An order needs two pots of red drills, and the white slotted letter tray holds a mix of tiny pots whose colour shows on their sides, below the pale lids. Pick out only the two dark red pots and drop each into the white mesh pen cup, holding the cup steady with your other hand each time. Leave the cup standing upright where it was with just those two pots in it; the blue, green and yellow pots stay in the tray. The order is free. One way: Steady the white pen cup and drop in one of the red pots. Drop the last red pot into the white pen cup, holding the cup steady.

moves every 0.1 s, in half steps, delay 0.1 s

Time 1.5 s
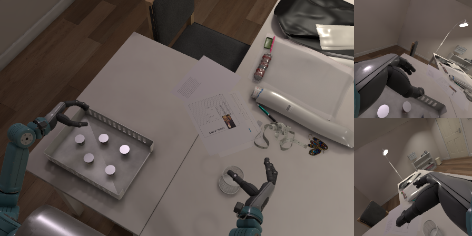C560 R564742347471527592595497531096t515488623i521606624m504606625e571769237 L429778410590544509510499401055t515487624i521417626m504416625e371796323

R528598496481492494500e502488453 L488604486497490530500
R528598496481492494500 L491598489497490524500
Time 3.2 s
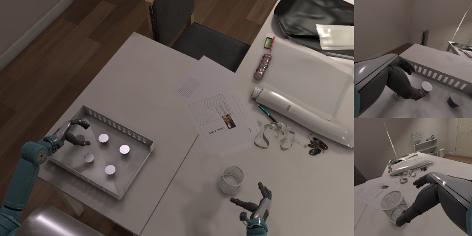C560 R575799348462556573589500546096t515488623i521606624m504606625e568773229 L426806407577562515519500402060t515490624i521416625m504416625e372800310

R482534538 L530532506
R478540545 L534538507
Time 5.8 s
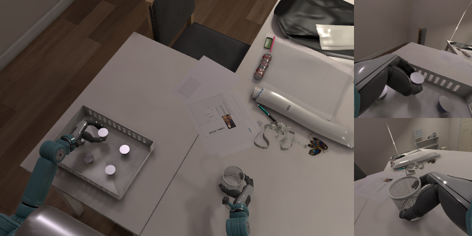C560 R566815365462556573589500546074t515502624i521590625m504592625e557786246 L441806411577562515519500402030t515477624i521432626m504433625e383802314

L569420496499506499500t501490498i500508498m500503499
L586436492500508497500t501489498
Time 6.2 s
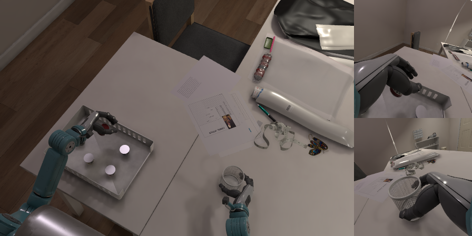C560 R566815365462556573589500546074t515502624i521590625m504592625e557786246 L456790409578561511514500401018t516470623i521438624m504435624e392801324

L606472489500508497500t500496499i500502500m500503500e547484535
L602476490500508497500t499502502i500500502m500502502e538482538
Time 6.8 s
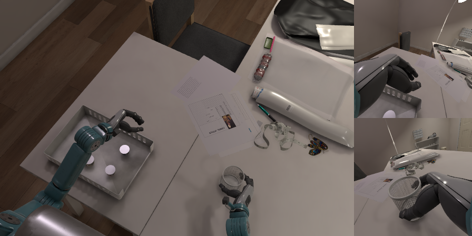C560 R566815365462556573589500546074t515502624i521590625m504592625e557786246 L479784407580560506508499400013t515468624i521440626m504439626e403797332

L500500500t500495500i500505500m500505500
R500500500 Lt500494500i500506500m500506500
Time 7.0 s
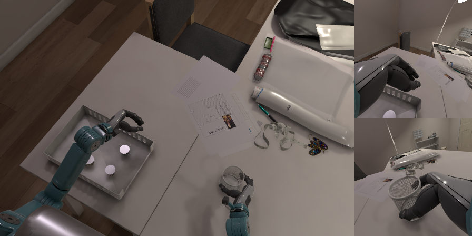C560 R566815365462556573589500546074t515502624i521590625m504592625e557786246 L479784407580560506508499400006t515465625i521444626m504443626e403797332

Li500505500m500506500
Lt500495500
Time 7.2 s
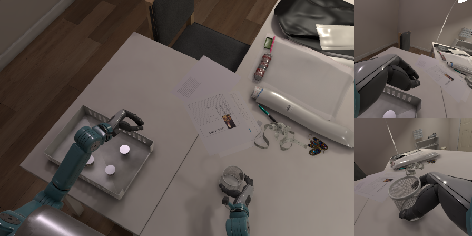C560 R566815365462556573589500546074t515502624i521590625m504592625e557786246 L479784407580560506508499400000t515462625i521447626m504446626e403797332

Lt500497500i500501500m500500499
L494502497499498501500t500506501i500491502m500491501
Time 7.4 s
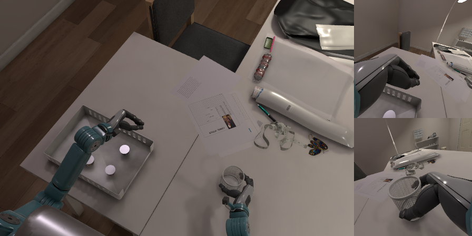C560 R566815365462556573589500546074t515502624i521590625m504592625e557786246 L479784407580560506508499400000t515460625i521448626m504449626e403797332

L484504494497494506500t500520501i501480501m500478501
L467506486496488510500t500529499i500471499m500476500
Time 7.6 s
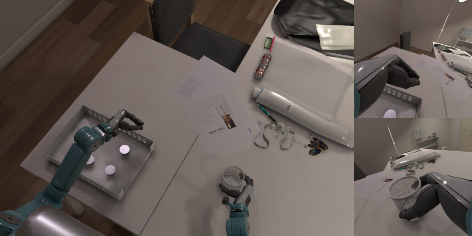C560 R566815365462556573589500546074t515502624i521590625m504592625e557786246 L478785406579561506509499400003t515462625i521445627m504444626e403797332

L453510481495484514500t500525499i500475498m500476499
L442512477494482516500
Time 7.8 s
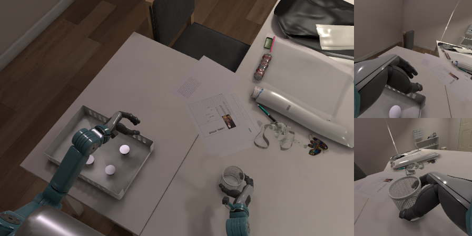C560 R566815365462556573589500546074t515502624i521590625m504592625e557786246 L473785405576564509514498401038t515480626i522427627m504427626e402798331

L435514473491478519500
L431516472489476520500
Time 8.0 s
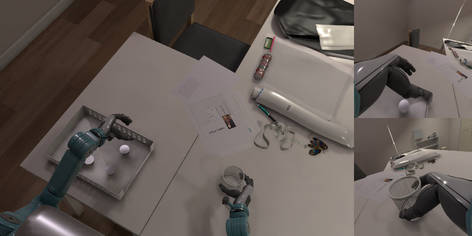C560 R566815365462556573589500546074t515502624i521590625m504592625e557786246 L467787402571569513521497402057t515489625i521417626m504417625e400799329

L431514472491476522500
L432516473491478522500
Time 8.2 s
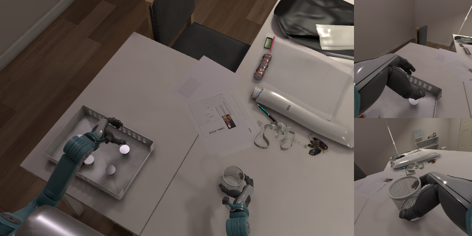C560 R566815365462556573589500546074t515502624i521590625m504592625e557786246 L459789399565574516530495405059t515491625i521416626m504416625e398800327

L432516473491478522500
L432516473492476520500
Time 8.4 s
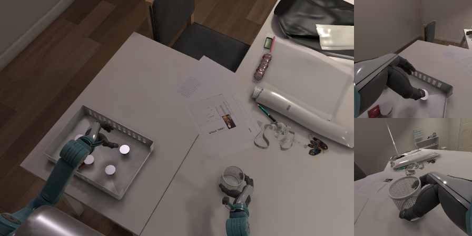C560 R566815365462556573589500546074t515502624i521590625m504592625e557786246 L452791396558579519538495408060t515491625i521416626m504416625e395800325

L432516473492476520500e474500493
L432516473489476520500
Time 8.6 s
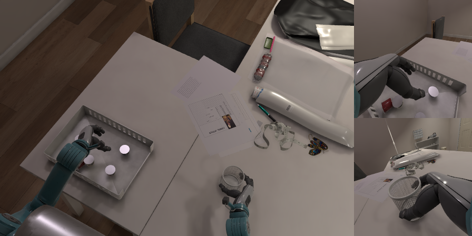C560 R566815365462556573589500546074t515502624i521590625m504592625e557786246 L444793394550584522547495412060t515491625i521416626m504416625e393801324

L432516473489476520500
L430518473491478522500
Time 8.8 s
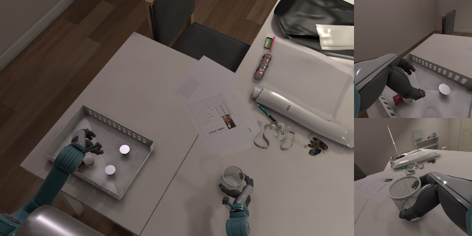C560 R566815365462556573589500546074t515502624i521590625m504592625e557786246 L437794391542588523555496416060t515491625i521416626m504416625e390801323

L430522473491478522500
L437528474492482517500
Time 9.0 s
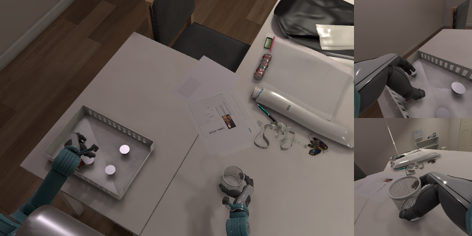C560 R566815365462556573589500546074t515502624i521590625m504592625e557786246 L429797388533591523561498421060t515491625i521416626m504416625e388801322

L447532478493486513500
L465530484496492507500
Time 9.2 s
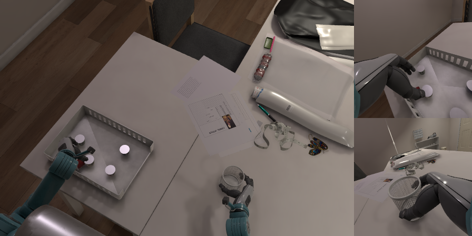C560 R566815365462556573589500546074t515502624i521590625m504592625e557786246 L422800385527594523566499425060t515491625i521416626m504416625e384801319

L481522491
hold
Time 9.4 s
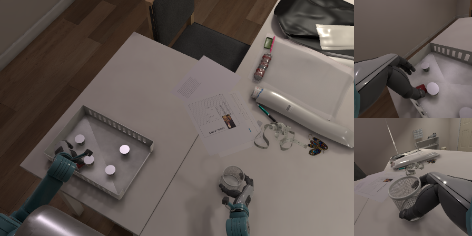C560 R566815365462556573589500546074t515502624i521590625m504592625e557786246 L419803384524594522568500427060t515491625i521416626m504416625e382802316

L497502500
hold
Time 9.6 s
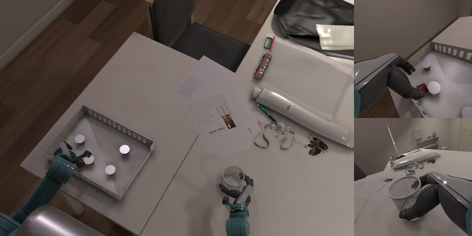C560 R566815365462556573589500546074t515502624i521590625m504592625e557786246 L418803384524594522568500427060t515491625i521416626m504416625e381802314

hold
L501510499
L503522500499500501500e491500492
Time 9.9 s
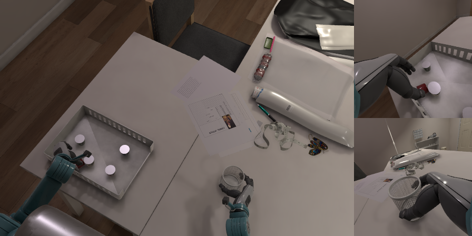C560 R566815365462556573589500546074t515502624i521590625m504592625e557786246 L418803384524594522568500427060t515491625i521416626m504416625e380802314

L501538501
L500550503499498501500t500498500i500501500m500503500
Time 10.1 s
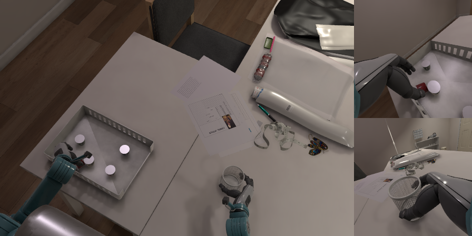C560 R566815365462556573589500546074t515502624i521590625m504592625e557786246 L418806383524595522568500427060t515491625i521416626m504416625e380802313

L503556500499500501500t500496500i500504500m500505500
L504554501499500501500m500505500
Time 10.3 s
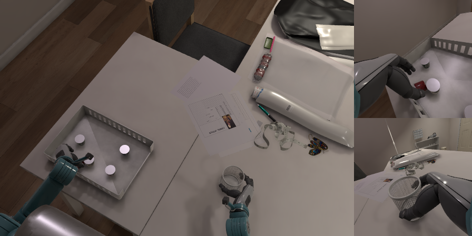C560 R566815365462556573589500546074t515502624i521590625m504592625e557786246 L418811384523595521568500427059t515491625i521416626m504416625e379802311

L503544500499500501500t500496500i500504500m500505500
L501528501t500496500i500505500m500505500
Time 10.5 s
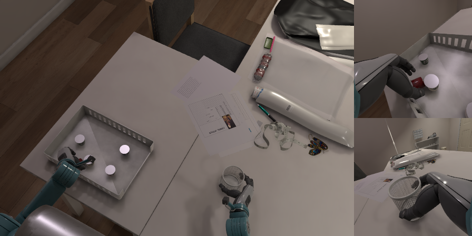C560 R566815365462556573589500546074t515502624i521590625m504592625e557786246 L419817384522595521568500427053t515488625i521419626m504420625e378803308

L500514500t500496500i500506500m500505500
Lt500496500i500506500m500505500
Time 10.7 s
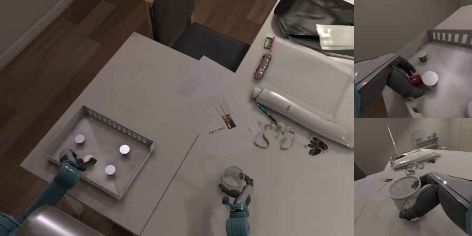C560 R566815365462556573589500546074t515502624i521590625m504592625e557786246 L419820384522595521568500427049t515486625i521421626m504423625e378803307

Lt500496500i500507500m500505500
Lt500495500i500507500m500505500
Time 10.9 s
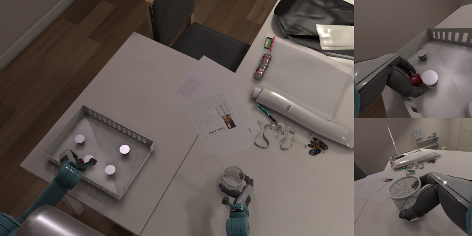C560 R566815365462556573589500546074t515502624i521590625m504592625e557786246 L419821384522595521568500427043t515484625i521425626m504426625e378803306

Lt500495500i500507500m500505500
Lt500495500i500507500m500505500
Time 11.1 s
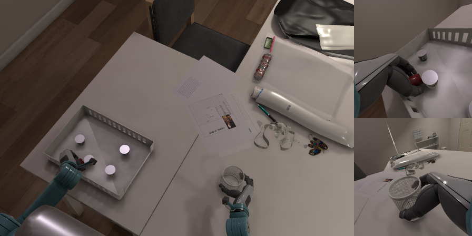C560 R566815365462556573589500546074t515502624i521590625m504592625e557786246 L419821384522595521568500427037t515481625i521429626m504429625e378803306

Lt500495500i500507500m500505500
Lt500499500i500502500m500503500
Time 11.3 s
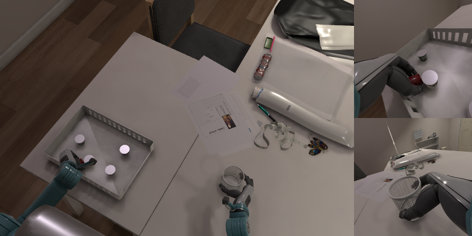C560 R566815365462556573589500546074t515502624i521590625m504592625e557786246 L419821384522595521568500427032t515479625i521433626m504432626e378803306

Lt500494498i500504498m500501499
Lt500489498i499506498m500501499
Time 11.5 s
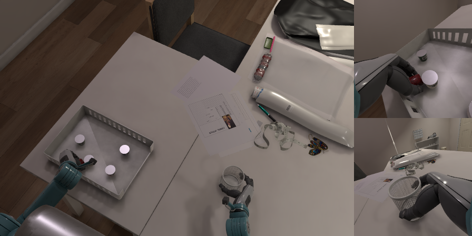C560 R566815365462556573589500546074t515502624i521590625m504592625e557786246 L419820384522595521568500427031t515480625i521434627m504433626e378803306

Lt501486497i499508497m500502498
Lm500503499
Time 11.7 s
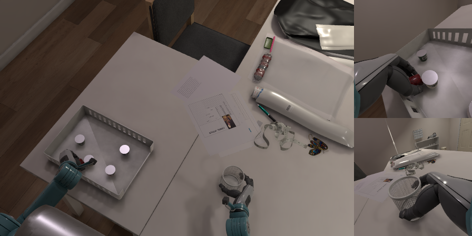C560 R566815365462556573589500546074t515502624i521590625m504592625e557786246 L419820384522595521568500427030t515479625i521434626m504433625e378803306

L500498500i500509498m500504499
L496486499
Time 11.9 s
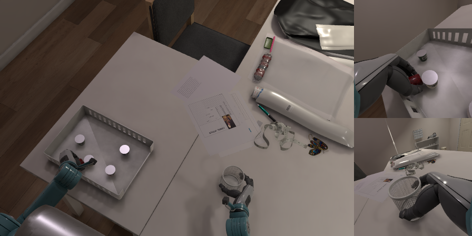C560 R566815365462556573589500546074t515502624i521590625m504592625e557786246 L419820384522595521568500427029t515478624i521434625m504433625e378803306

L493470499e492494514
L494442503500502497500
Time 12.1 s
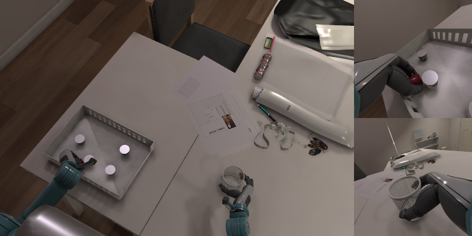C560 R566815365462556573589500546074t515502624i521590625m504592625e557786246 L419819384522595521568500427029t515478624i521434626m504433625e378803307

L503420506501506496500
L523410508501512493500
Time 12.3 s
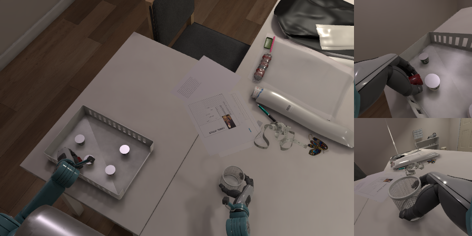C560 R566815365462556573589500546074t515502624i521590625m504592625e557786246 L418814384523595521568499427029t515478624i521434626m504433625e378802309

L547416508502514491500
L575442510502516489500e553494557
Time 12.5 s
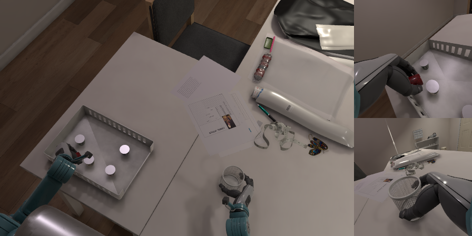C560 R566815365462556573589500546074t515502624i521590625m504592625e556786246 L420804385526594520565498424029t515478624i521434626m504433625e380801315

L597470510502516489500e558496543
L606488509502516489500e563498529
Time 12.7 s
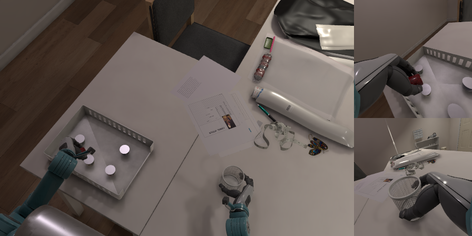C560 R566815365462556573589500546074t515502624i521590625m504592625e556786246 L427797386531593520561497421029t515478624i521434626m504433625e386801321

L608494510504516487500e564498519
L608496510504516487500e563496515
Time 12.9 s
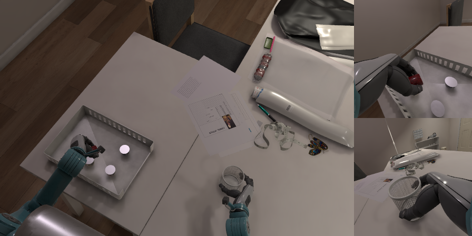C560 R566815365462556573589500546074t515502624i521590625m504592625e557786246 L439796387535592518556495417029t515478624i521434626m504433625e392800325

L608494510504516487500e549488524
L608494510504516487500e537482534
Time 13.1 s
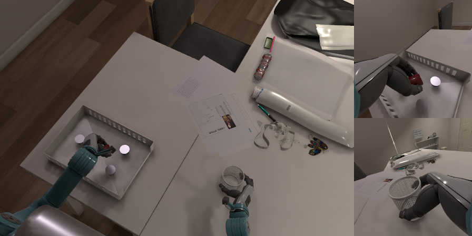C560 R566815365462556573589500546074t515502624i521590625m504592625e557786246 L451795388540590517551494414029t515478624i521434626m504433625e399800326

L606496509504516487500e528478540
L608496507502516486500e527474541
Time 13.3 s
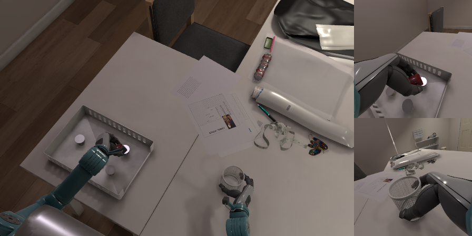C560 R566815365462556573589500546074t515502624i521590625m504592625e557786246 L462795389545588516545493411029t515478624i521434626m504433625e403798330

L606496506502516486500e528472540
L606496503502518486500e527468541
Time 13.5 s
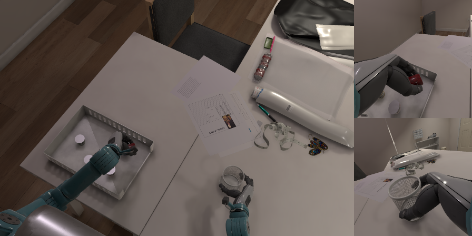C560 R566815365462556573589500546074t515502624i521590625m504592625e557786246 L474794389550586514540492409029t515478624i521434626m504433625e407795334

L608496499502518486500e527466541
L606496494504518484500e528464537
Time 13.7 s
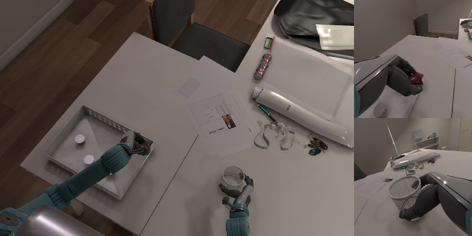C560 R566815365462556573589500546074t515502624i521590625m504592625e557786246 L486794389555583511533491406029t515478624i521434626m504433625e410792339

L606496489504520484500e527462536
L605496483504520484500e532466527
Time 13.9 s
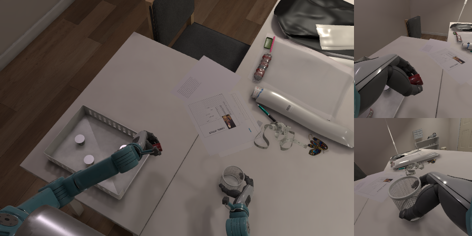C560 R566815365462556573589500546074t515502624i521590625m504592625e557786246 L497793389559580509527491404029t515478624i521434626m504433625e413788343

L602496478505522483500e540478510
Rt501511500i499493500m501497500 L602494469504524481500e545490493
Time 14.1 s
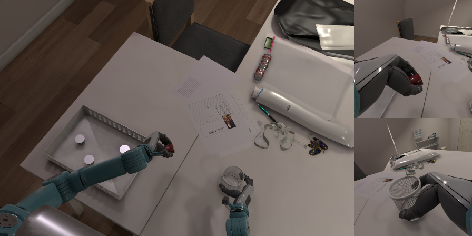C560 R566815365462556573589500546074t515502624i521590625m504592625e557786246 L509792387564577505519491402029t515478624i521434626m504433625e417784346

L599494464504524481500e547494484
L599494458504524481500e547494481
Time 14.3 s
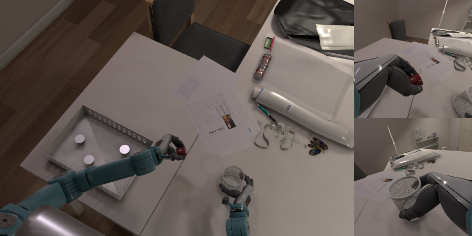C560 R566815365462556573589500546074t515502624i521590625m504592625e557786246 L520792384569573501510492401029t515478624i521434626m504433625e422783345

L597496457505524480500e547492481
L597496457505524480500t503488498e547488484
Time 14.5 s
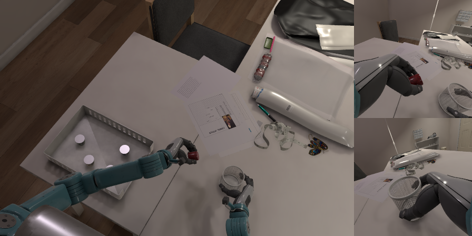C560 R566815365462556573589500546074t515502624i521590625m505592625e557786246 L530791379573568496501493400029t515478624i521434626m504433625e427782343

L599496458504524481500e547472497
L602496461504524481500e550452511
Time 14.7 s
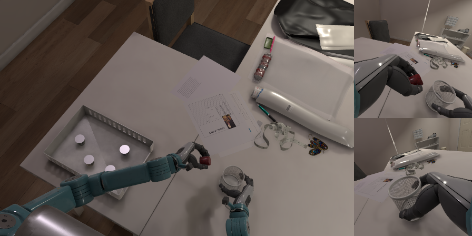C560 R566815365462556573589500546074t515502624i521590625m505592625e557786246 L541790374577563490492495400029t515478624i521434626m504433625e433780342

L598500468504522481500e553440511
L580518478502516486500e550450499
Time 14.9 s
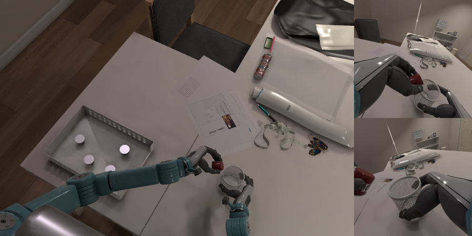C560 R566815365462556573589500546074t516502624i521590625m505592625e557786246 L552790370580558484483497402029t516478625i521434626m504433625e438776343

L556536486501512490500e542464490
L530542495e526480489
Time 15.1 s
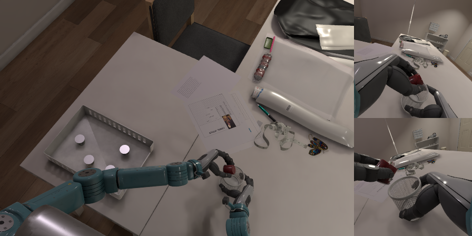C560 R566815365462556573589500546074t516502624i521590625m505592625e557786246 L561791367581554480476499403029t516478625i521434626m504433625e444770343

L511534500500502497500e513490495
L501520499e504498498
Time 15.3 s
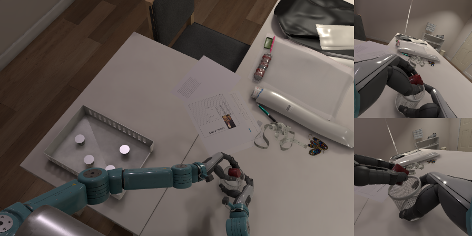C560 R566815365462556573589500546074t516502624i521590625m505592625e557786246 L565795366582553478474500404029t516478625i521434626m504433625e447767341

Lt500488498
hold
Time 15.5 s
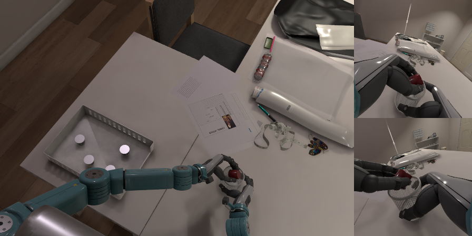C560 R566815365462556573589500546074t516502624i521590625m505592625e557786246 L565797366582552477473500404029t516478625i521434626m504433625e448767341

hold
Lt501491498i499507498m500502499
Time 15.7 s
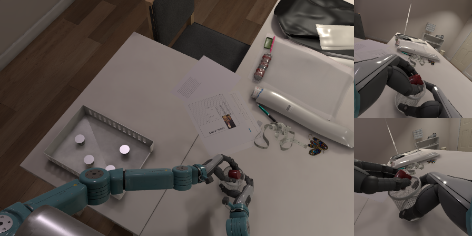C560 R566815365462556573589500546074t516502624i521590625m505592625e557786246 L565798366582552477473500404029t516478625i521435626m504433625e448767341

Lt501497500i500502500m500501500
Lt501500500i500499500m500499500
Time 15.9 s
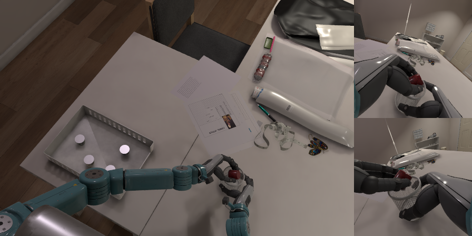C560 R566815365462556573589500546074t516502624i521590625m505592625e557786246 L565798366582552477474500404029t516478625i521435626m504433625e448767341

Lt500501500i500498500
Lt500502500i500498500m500498500
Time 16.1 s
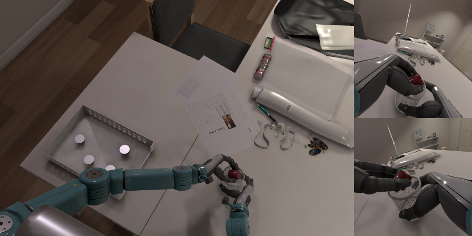C560 R566815365462556573589500546074t516502624i521590625m505592625e557786246 L565798366582552477474500404031t516479625i521434626m504433625e448767341

Lt500502500i500498500m500497500
Lt500505500i500494500m500494500
